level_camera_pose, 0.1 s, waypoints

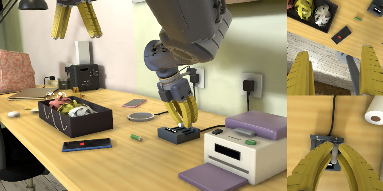R 128 282 936, 33 91 24, 58 0 -81, 11. L -204 10 951, 0 100 0, 91 0 -41, 110. Camera 337, -1 20 98, 100 3 0
R532571484533591524558500419011 L449503488500600500591500459110

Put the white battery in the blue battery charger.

R532573484533591524558500419008
